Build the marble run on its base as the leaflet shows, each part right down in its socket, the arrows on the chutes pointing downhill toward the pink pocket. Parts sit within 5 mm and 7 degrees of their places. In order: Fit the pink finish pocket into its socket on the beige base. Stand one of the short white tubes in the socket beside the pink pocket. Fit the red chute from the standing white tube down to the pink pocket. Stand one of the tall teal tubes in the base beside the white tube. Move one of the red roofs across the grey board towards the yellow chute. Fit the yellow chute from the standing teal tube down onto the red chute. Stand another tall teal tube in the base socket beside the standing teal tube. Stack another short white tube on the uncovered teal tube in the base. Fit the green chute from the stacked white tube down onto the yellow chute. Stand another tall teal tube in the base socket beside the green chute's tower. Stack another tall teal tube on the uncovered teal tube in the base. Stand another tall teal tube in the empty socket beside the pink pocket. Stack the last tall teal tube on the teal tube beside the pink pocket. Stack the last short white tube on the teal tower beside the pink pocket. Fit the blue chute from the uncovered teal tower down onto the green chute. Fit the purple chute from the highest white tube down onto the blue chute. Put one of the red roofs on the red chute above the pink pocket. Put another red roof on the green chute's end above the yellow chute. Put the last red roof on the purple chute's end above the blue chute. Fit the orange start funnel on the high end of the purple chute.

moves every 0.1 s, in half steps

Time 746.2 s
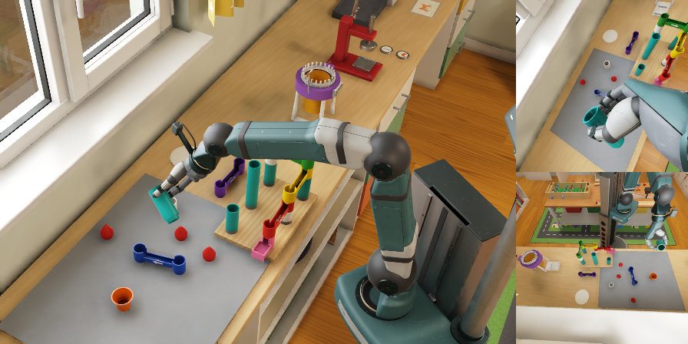C544 R460796531425558466522569569032t514520624i521567625m504567626e578731499

R516516518505502509500
R529528531509502515500
R540536544514504519500
R549546557518506524500
R554552565522508526500
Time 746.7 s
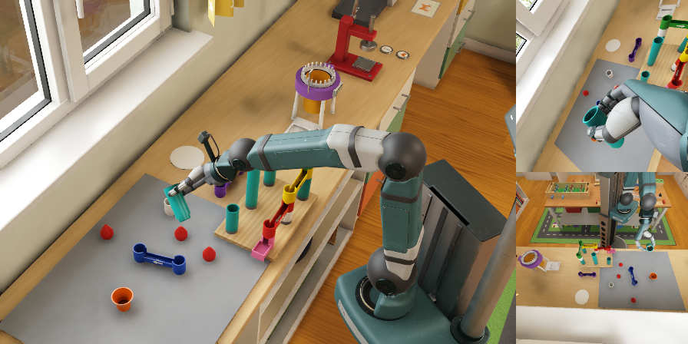C544 R468804540417549473514564575032t515520624i521567625m504567626e585730498

R558556568524508526500
R558556568526510526500
R556556569526510524500
R556554569528512523500
R554554567528512523500
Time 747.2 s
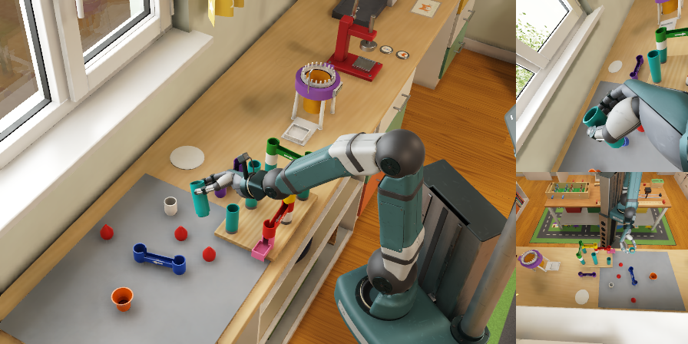C544 R482818557406533490507548587032t515520624i521567625m504567626e585730500

R554554565530514521500
R554552565530514519500
R552552565530514519500
R551550563531514517500
R551550561531516515500
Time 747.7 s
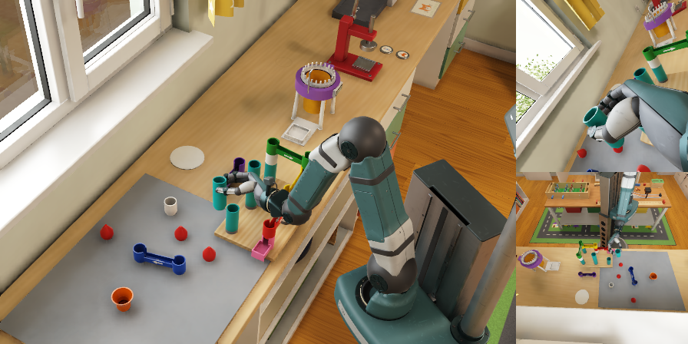C544 R496832575402516509513522597032t515520624i521567625m504567626e569737518

R547546556529514515500
R540540548525512512500
R529528535519510508500
R520518524512506505500
R511510515506504503500
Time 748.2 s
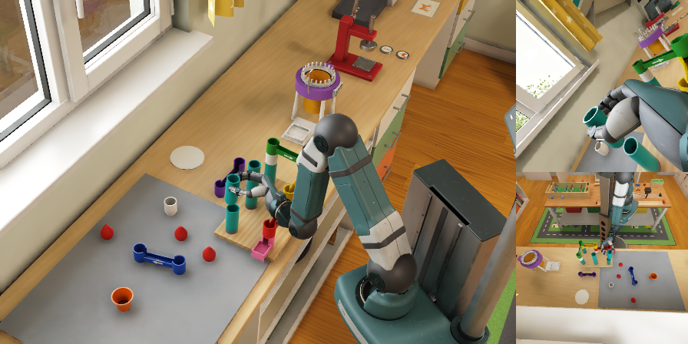C544 R504840585402506520520506598032t515520624i521567625m504567626e558751536

R505504509504502502500
hold
R502500500
hold
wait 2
R502510496500500496500
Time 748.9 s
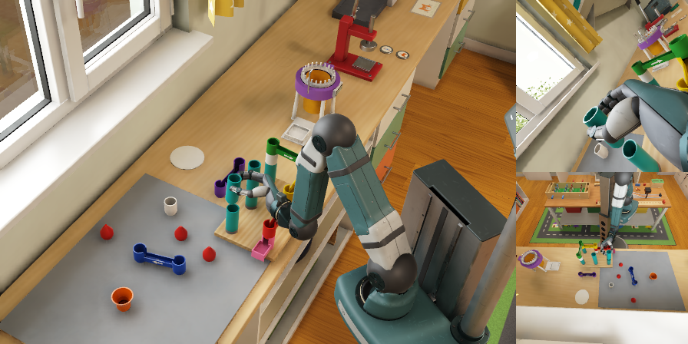C544 R505840586402505521521505598032t515520624i521567625m504567626e558752538

R507520493501500492500
R505526492t503521495m500491497
R502526496500500498500
R500522500
R500518500
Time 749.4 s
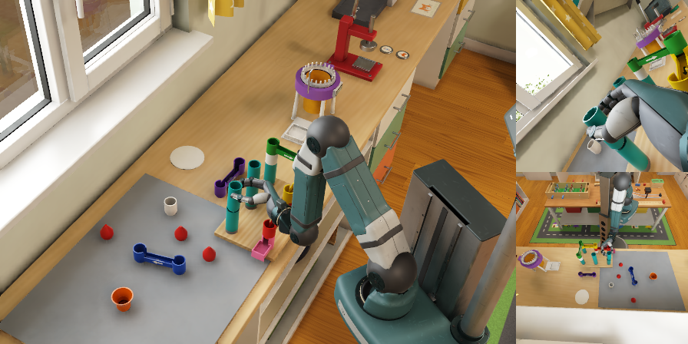C544 R505846585402508520521504598032t516520624i521567625m504567626e555756541

R500516500
R500516500
hold
R500504500t498521495i500487496m500493497
hold
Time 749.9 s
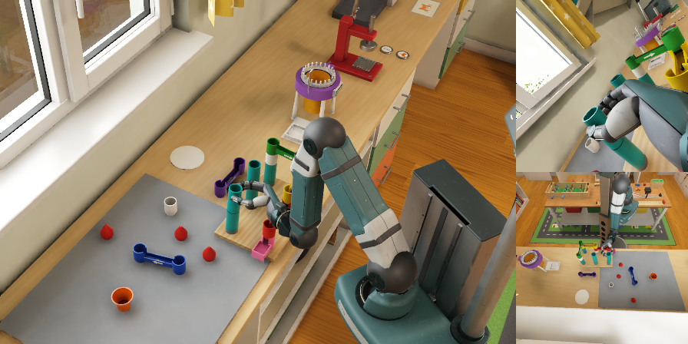C544 R505849585402508520521504598032t517520624i521567625m504566626e553759542

hold
hold
hold
R500498500t501516497i499491497m501494498
R500496500t500505499i500497499m500498499
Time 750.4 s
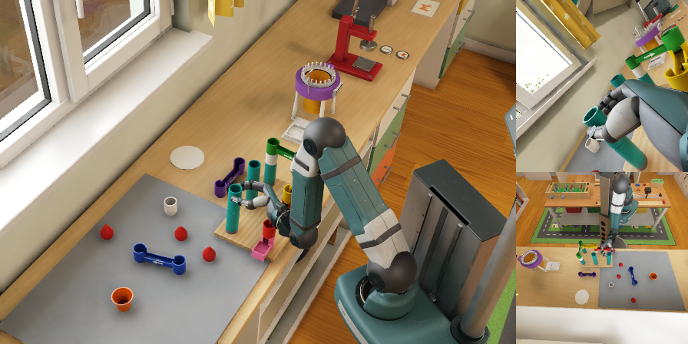C544 R505849585402508520521504598032t515519624i521567625m504567626e553759542

R500496500t500499500i500501500m500501500
R500494500t500497500i500503500m500503500
R500484500t500496500i500505500m500505500
R498470500t500485500i500520500m500519500
R496448502500500498500t500486500m500519499
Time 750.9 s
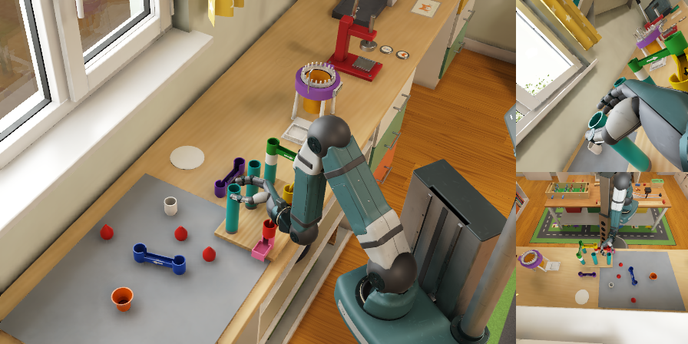C544 R505845585402508520521504598054t515510625i521579626m504579626e555755540

R490436505503498492500t500492500i500514500m500514499
R462448521506494474500i500504500
R434474536510490459500t500502500
R422494541510486451500
R424504539513484449500m500499500
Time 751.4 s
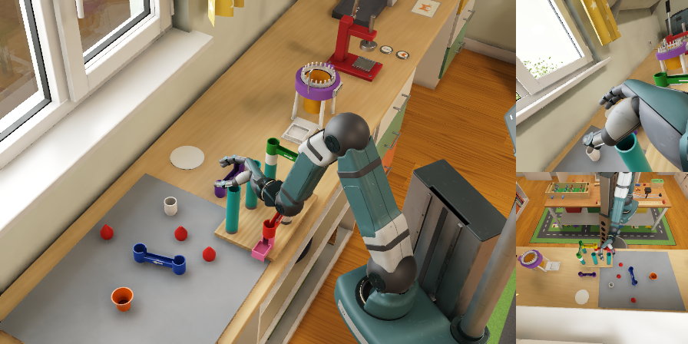C544 R492837592408535514512492599066t515506625i521587626m504588625e563744529

R429508536513482449500
R431514534513480449500
R435518530513478449500
R437520526512476451500
R440522523512474453500
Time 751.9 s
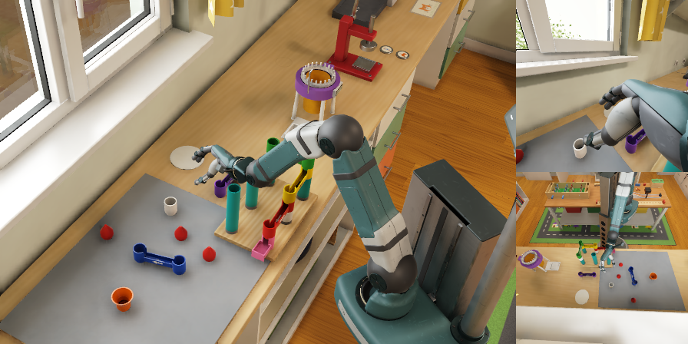C544 R475842599430572505486480597066t515506625i521587626m504587625e560746529

R442526521512472453500
R446528517512472455500
R451530514512470457500
R453532510510468457500
R455536508510466459500
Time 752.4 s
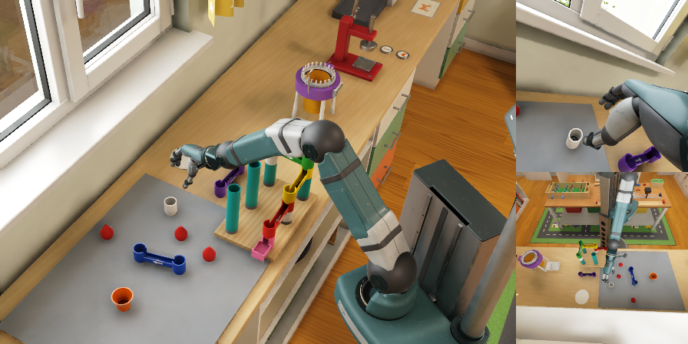C544 R463851603464593499452483586066t515506625i521587626m504587625e551754534

R459540504510466461500
R464544501509464463500
R470546499507466466500
R476546498507470470500
R482538496504478480500
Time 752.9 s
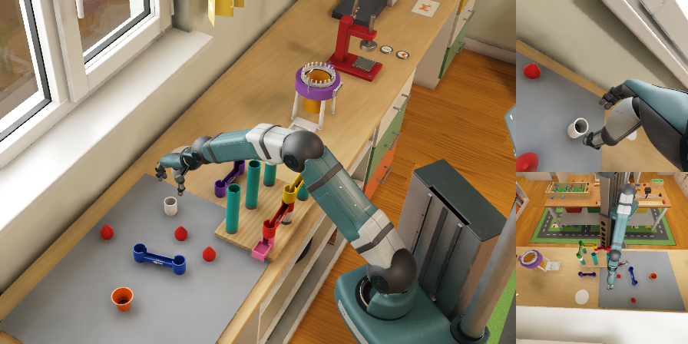C544 R456863603495600499426497567066t515506625i521587626m504587625e542766538

R488528497503486486500
R494516497501492492500
R498510498500496496500
hold
hold
hold
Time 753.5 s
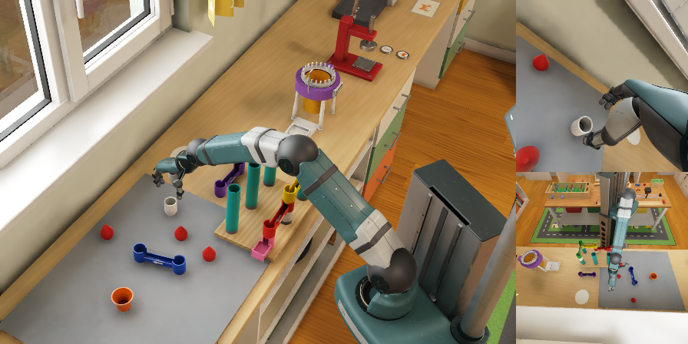C544 R455867602500600500422500563066t515506625i521587626m504587625e539770539

hold
hold
R500514500t500504500i500496500m500495500
R500532500
R500550500t500504500i500496500m500495500
R502556498t500504500i500496500m500495500
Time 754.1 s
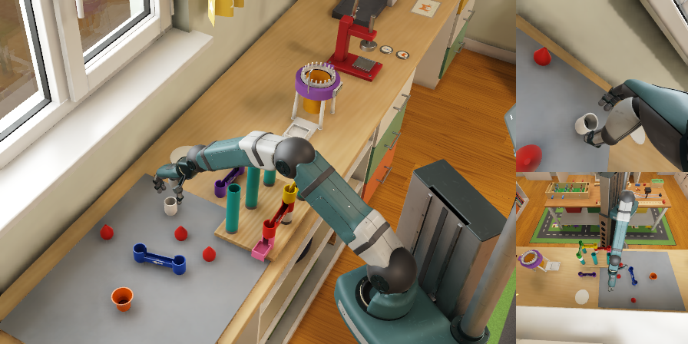C544 R455874602500600500422500563058t515510625i521583626m504582625e538773541

R500552498t500504500i500495500m500495500
R500542500t500504500m500495500
R500530500t500504500i500495500m500495500
R500518500t500504500i500495500m500495500
R500510500t500504500i500494500m500495500
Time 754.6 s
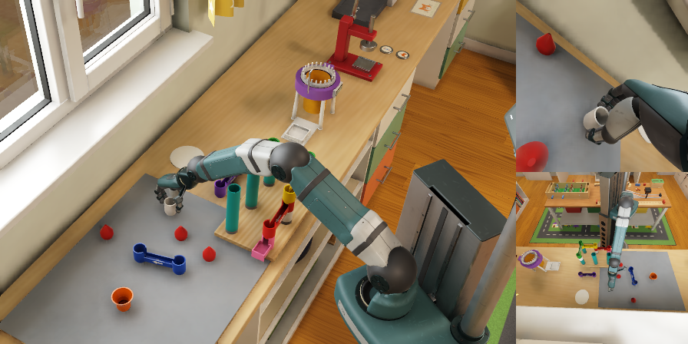C544 R455883602500600500422500563046t515515625i521577626m504575625e536779542

Rt500504500i500494500m500495500
Rt500504500i500494500m500495500
Rt500505500i500494500m500495500
Rt500505500i500494500m500495500
Rt500502500i500494500m500495500
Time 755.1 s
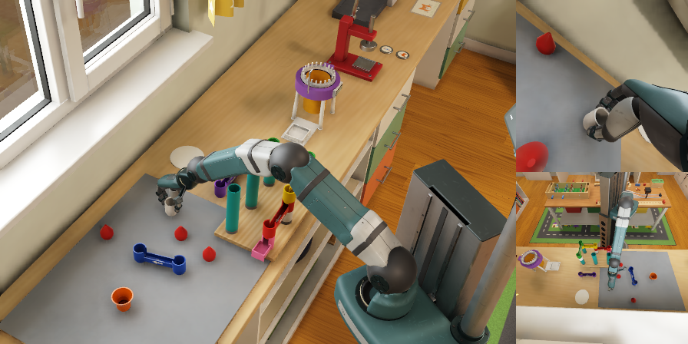C544 R455883602500600500422500563033t515520625i521568626m504568625e535779542

Rt500504499i500497499m500499500
Rt501513498i500493498m500498499
R500498500t502521495i500490496m500496498
R500486500t502522495i499488497m501495498
R502472498t501516496i499490497
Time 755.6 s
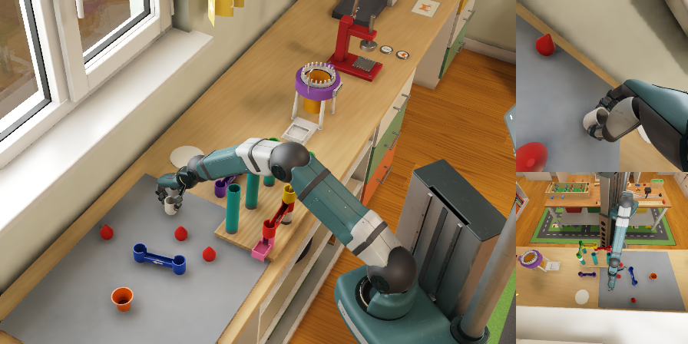C544 R455881602500600500422500563030t515522624i521568625m504568625e536778542

R510452495t501514497m501494498
R523434492500502500500m500494498
R537418487
R546412482498504500500
R552410479498506500500t501517496i500489497m500494498
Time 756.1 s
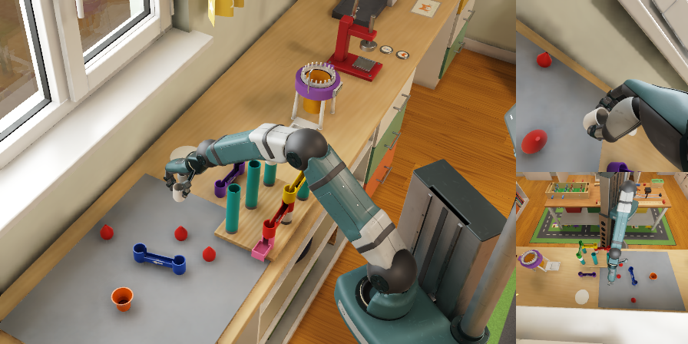C544 R463862599499600499424500565030t515522624i521567625m504568625e543763537

R558412479498506500500t502519496i500487497m500493498
R562414478498506500500t502521495i499486497m500492498
R564418476498506500500
R568420476498506500500i499486496
R573422474498508500500m501493497
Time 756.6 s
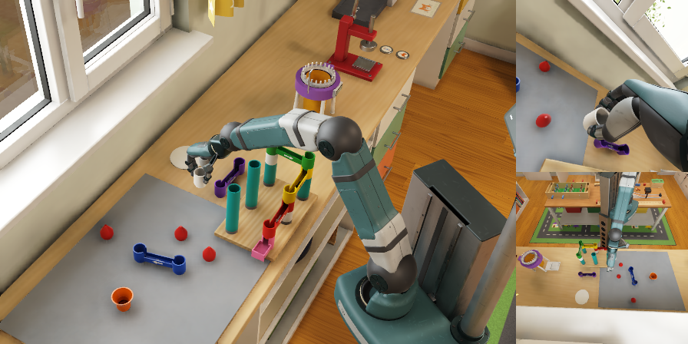C544 R480840593498600499428500569030t515522624i521567626m503567626e559745527

R577428473496508500500
R579438471496510500500
R577454473496510500500
R573470474498508500500
R556486481498506500500
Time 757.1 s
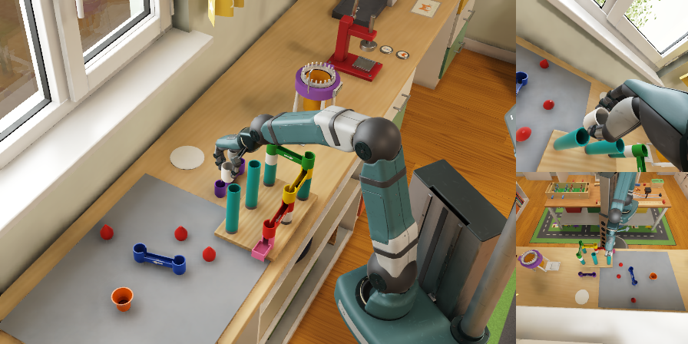C544 R499828586497600497433500575030t515522624i521566626m504567625e576734514

R537498487498504498500
R520504496498502498500t502518496i499489497m500494498
R510504499t502515497i499491497m500495498
hold
hold
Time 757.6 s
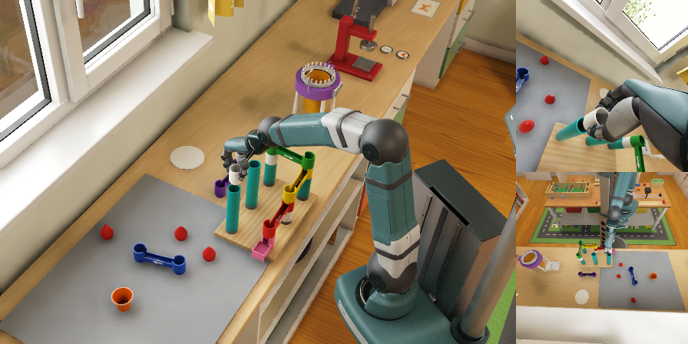C544 R503828584498600497434501576030t515521624i521567625m504567625e579733511

hold
hold
hold
R498512500
R496526502500502502500
R496532502
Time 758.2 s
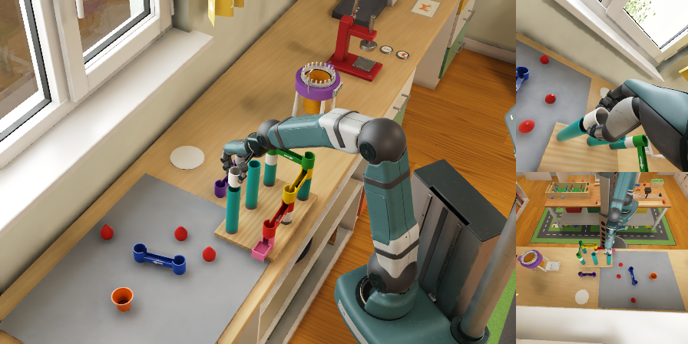C544 R502832585497600496435501576030t516521625i521567625m504567625e578733512

R498528502
R500522500
R500516500
R500516500
R500516500
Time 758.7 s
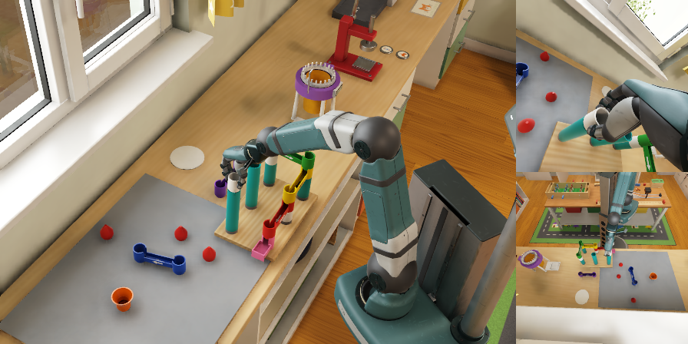C544 R502837585497600496435501576030t516521625i521567625m504567625e576734515

hold
hold
hold
Rt500508499i500495499m500497499
R500498500t500501500i500499500m500499500
R500496500t500498500i500502500m500502500
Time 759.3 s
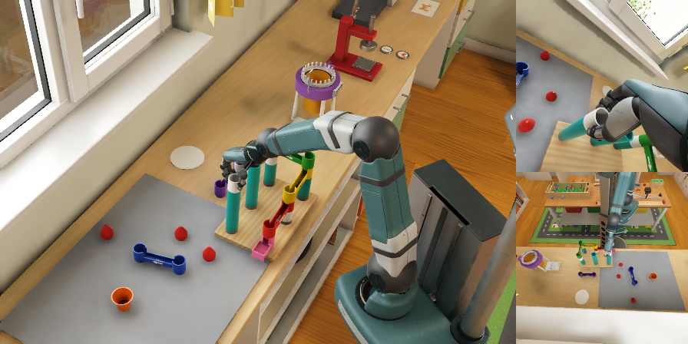C544 R502838585497600496435501576032t515520625i521567626m504567625e575734515

R500494500t500496500i500504500m500505500
R500484500t500491500i500513500m500512500
R498470498500498498500t500479499i500524499m500522500
R488452495503490494500t500483500i500522500m500521500
R475444490505480490500
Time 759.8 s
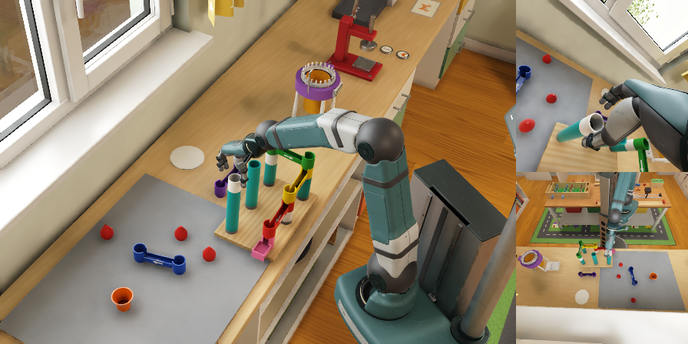C544 R501830584500600498431502573074t515501625i521591626m504590625e577733513

R456464480505468484500t500497500i500504500
R440492473508456479500
R434516470508450475500
R432526470510448477500
R433534468510448479500
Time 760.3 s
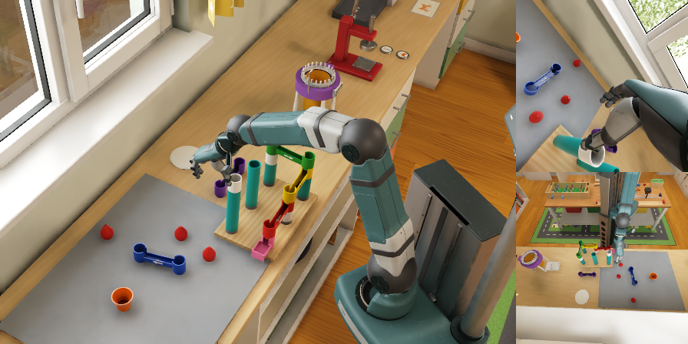C544 R487831578518598509409513540078t515500625i521593626m504593625e569736515

R433540466510448479500
R433542466510446479500
R433544466510446479500
R433546464510448481500
R435548464510448481500
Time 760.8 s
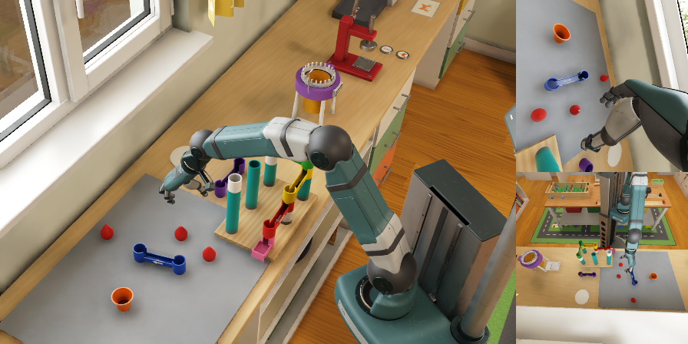C544 R470842570528592529405530495078t515500625i521593626m504593625e553745519

R435546466510448481500
R435548466510446483500
R435548466510446483500
R435548466508446483500
R437548466508446483500
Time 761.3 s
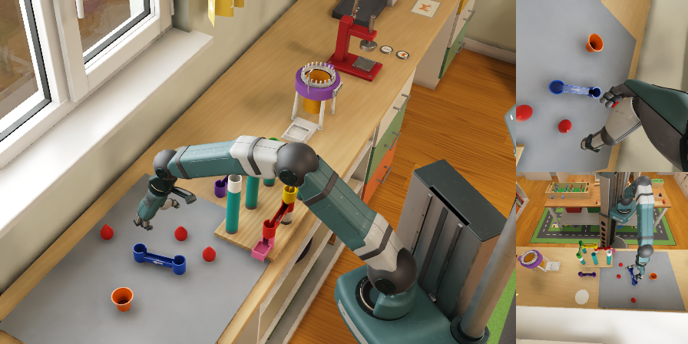C544 R454853563524585547421545458078t515500625i521593626m504593625e537759520

R437546466507446485500
R443540469505452486500
R450532475505458488500
R463522483503468492500
R475514488502480496500
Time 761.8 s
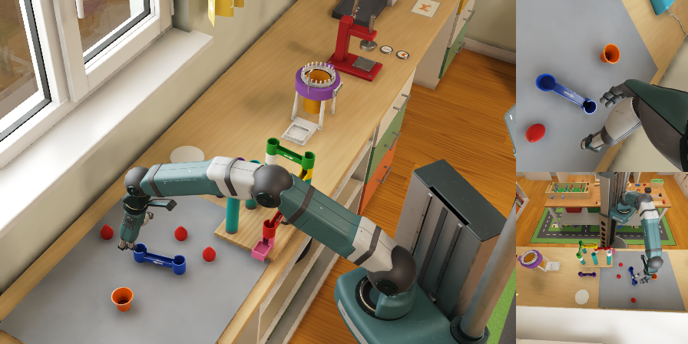C544 R440862557512580559450556434078t515500625i521593626m504593625e524775519

R487506493502488498500
R494502497
hold
R500500500500500500500
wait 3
R500520498t500504500i500496500m500495500
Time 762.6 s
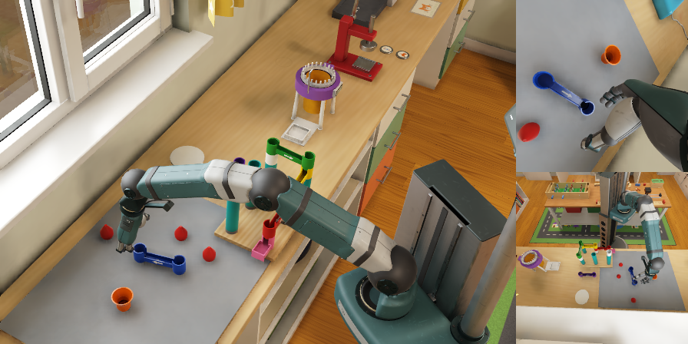C544 R438863556509579560455557432078t515500625i521593626m504593625e523778519

R500540498
R500560498t500504500i500496500m500495500
R500568498t500504500i500496500m500495500
R500566498t500504500i500496500m500495500
R500554500t500504500i500496500m500495500
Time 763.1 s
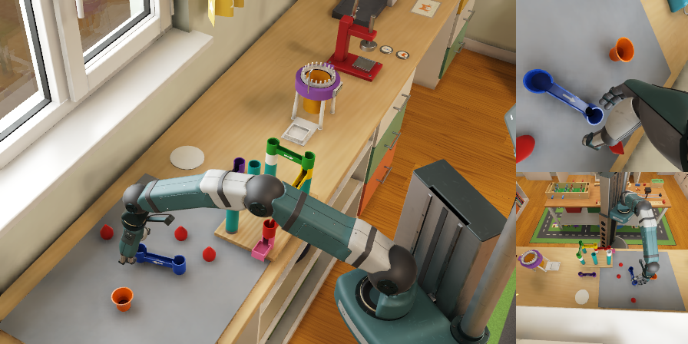C544 R438878556510579560455557432065t515506625i521587626m504586625e520784519

R500536500t500504500i500495500m500495500
R500524500t500504500i500495500m500495500
R500512498t500504500i500495500m500495500
R500508498t500504500i500495500m500495500
R500504500t500504500i500495500m500495500
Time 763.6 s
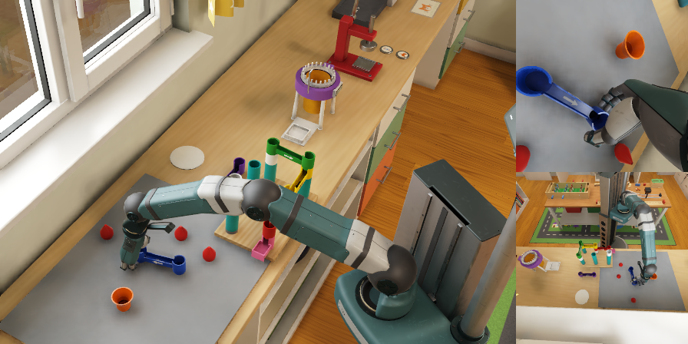C544 R438884555509579560454557432053t515511625i521580626m504578625e519788520

R500504500t500504500i500495500m500495500
Rt500504500i500495500m500495500
Rt500504500i500495500m500495500
Rt500499500i500499500m500495500
Ri500501500m500495500
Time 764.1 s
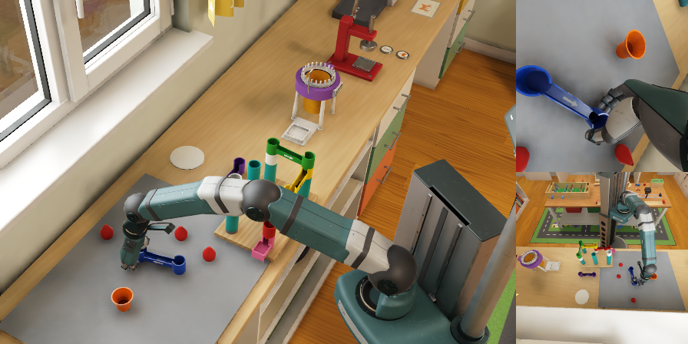C544 R438884555509579560454557432044t515514625i521575626m504572625e519788520

Rt500505499i500496499m500499499
Rt501515498i500491498m500498499
Rt501522496i499487497m501496498
Rt501519497i499489498m501495499
R500498500t500510499m500494499
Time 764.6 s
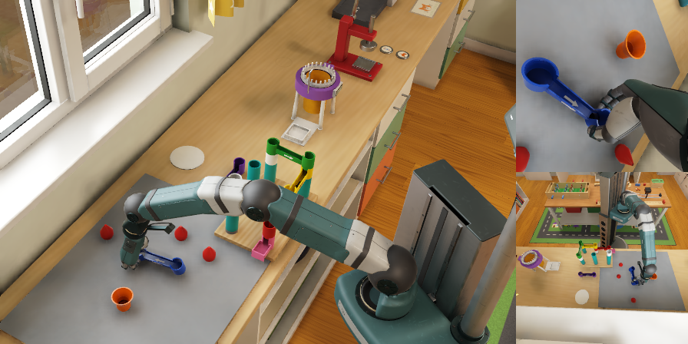C544 R438884555509579560454557432033t516522623i521570624m504570625e519788520

R500488500i500491499m500493499
R502474504500502500500m500493498
R502456520498508500500t500511498m501495498
R502444542498516502500
R508440565498526502500
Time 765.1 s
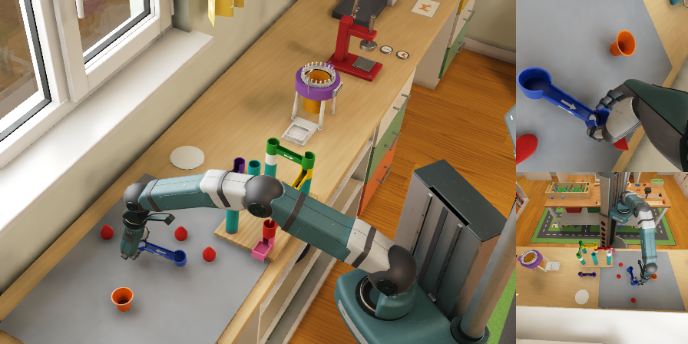C544 R438876560512580559450556434032t515520624i521568625m504568625e521785521

R515440578496534504500t500514497m500495498
R520442586496536504500t501515497i499491498m500494499
R524448587496536504500t501517496i499490497m500493498
R530452587496536504500
R536454586496538504500t501519496i500487497m500490497
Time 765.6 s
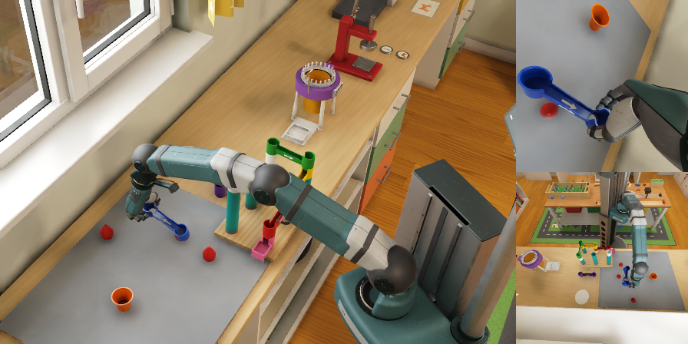C544 R444862581528582550430553452031t515521624i521568625m504568625e525785531

R543456584498536504500
R547458585498536504500
R551460581498536504500
R557462579498536504500
R561464576498536504500
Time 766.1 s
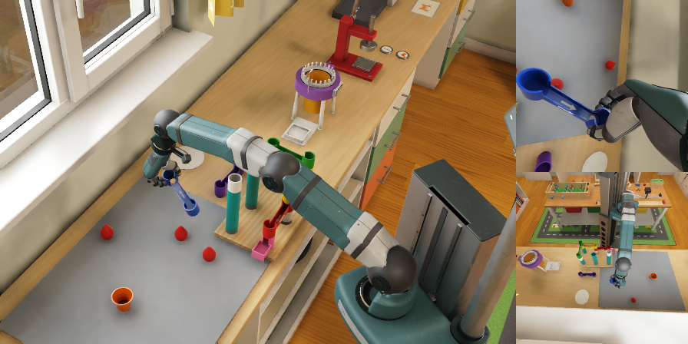C544 R457851602539585536416549476031t515521624i522567625m503567625e531784541

R566464572498536504500
R568466570498536504500
R570468567498536504500
R575468563497536506500
R579470559497536506500
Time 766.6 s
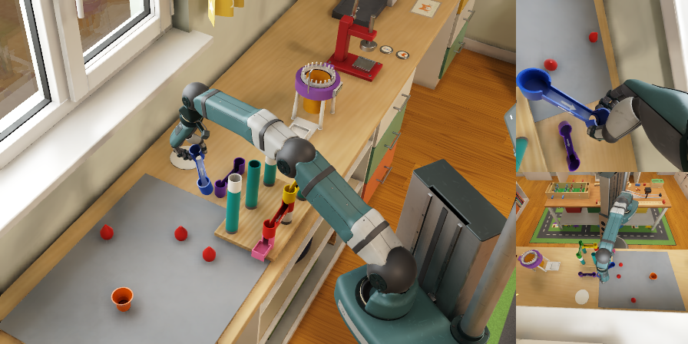C544 R475843619544587520411545504031t515521624i522567625m503567625e541779548

R583470556497538506500
R584474552498536504500
R586474546498536504500
R587476542497536506500
R589478536497536506500
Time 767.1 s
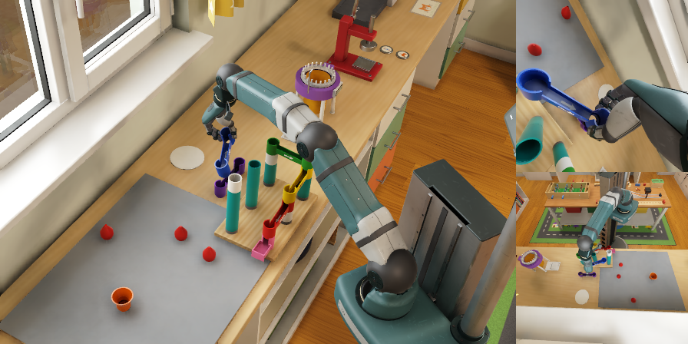C544 R497836631544590503415541533031t515521624i522567625m503567625e553770552

R591480532497536506500
R592482526497536506500
R592484522499536506500
R585488516499532506500
R573490511500528504500
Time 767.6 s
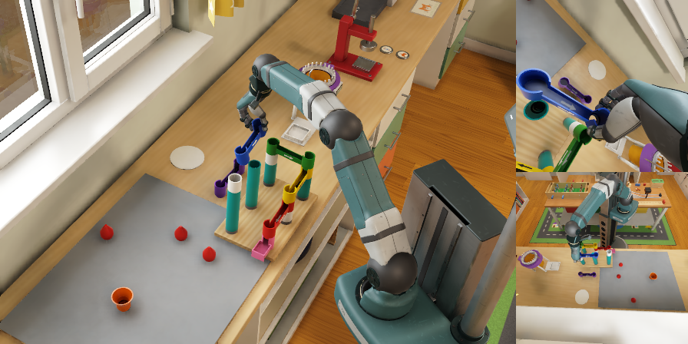C544 R518832637538592489426537556031t515521624i522567625m503567625e565760552

R554494507498520502500
R536498503498514502500
R520500502
R510500501500504500500
hold
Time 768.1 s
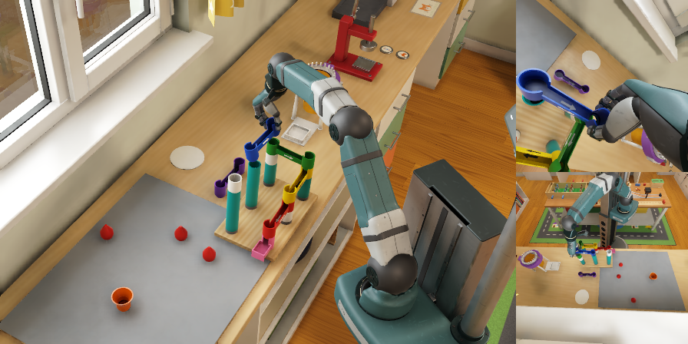C544 R529831638534592483434536566031t515521624i522567625m503567625e569757551

hold
hold
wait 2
R498494502494496495500
R494492503489492493500
R491494505485490491500
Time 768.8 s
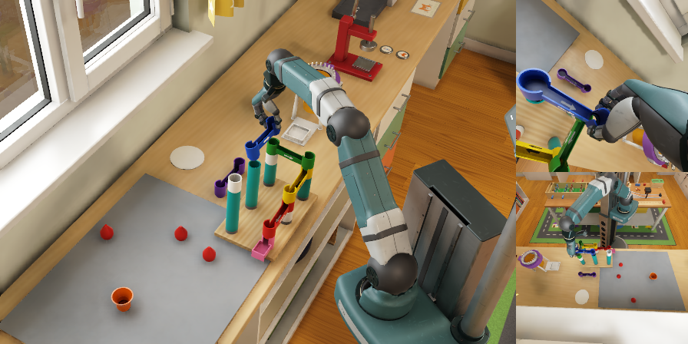C544 R528830638538590480433542562031t515521624i522567625m503567625e568760553

R493498505485490491500
R496514504
R498534500496498498500
R500536498
R500528500
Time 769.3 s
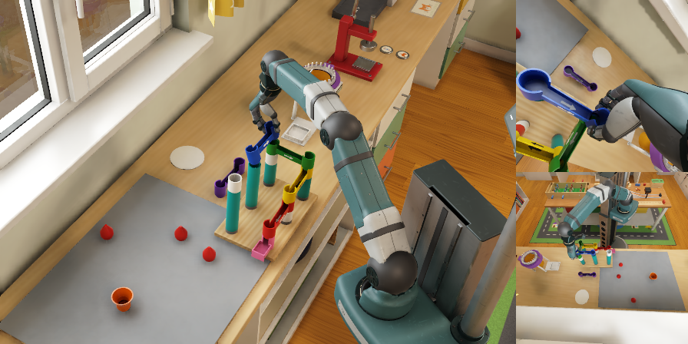C544 R528835639542587476433548557031t515521624i522567625m503567625e566767558

R500518500
R500516500
R500514500500498500500
R500512502500496500500
R500510500502494500500
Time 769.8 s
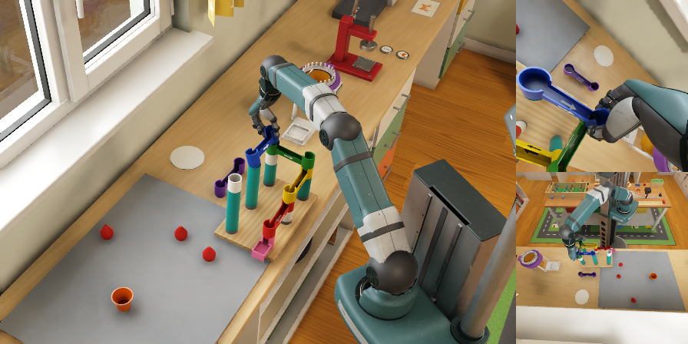C544 R528840639543587477432548555031t515521624i522567625m503567625e565768558

R500508500i498488496m502490496
R500506500500496500500
hold
R500500500500500500500
hold
Rt501515497i499492498m500493498
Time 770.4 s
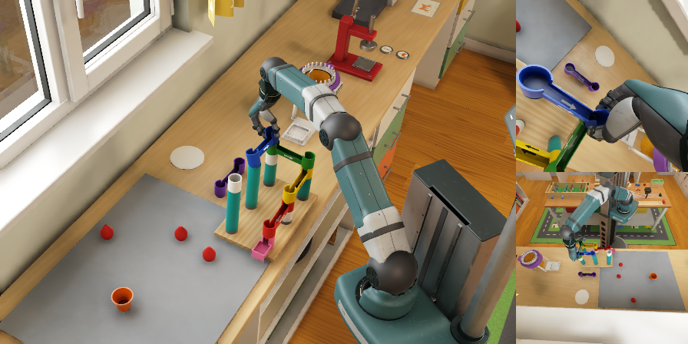C544 R528841639543588478431548554031t515520624i521566625m505567625e565768558

Rt500505499i500497499m500498499
Rt500499500i500501500m500501500
Rt500497500i500503500m500503500
Rt500495500i500505500m500505500
Rt500484500i500520500m500516500
Rt500479500i500525500m500522500
Rt500484500i500520500m500520500
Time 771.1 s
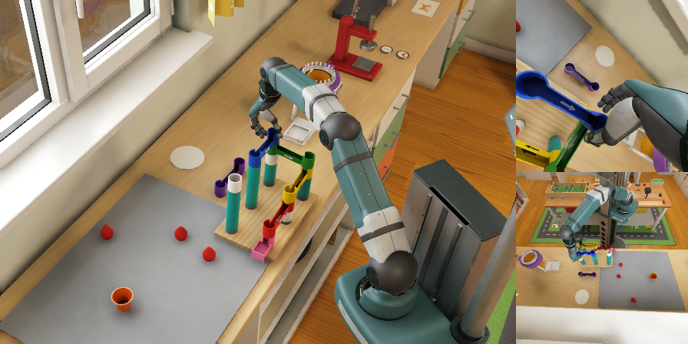C544 R528841639543588478431548554053t515510625i521579626m504578626e565768558

Rt500493500
Rt500501500i500502500
Rt500502500
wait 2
R504498498
R506492497
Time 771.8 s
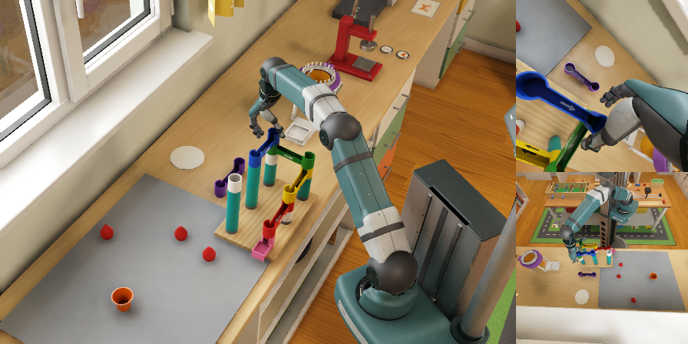C544 R528841639543588478431548554078t515500625i521593626m504593625e565768558

R509484495
R507478493
R507476493500502500500
R505474494
R504472498
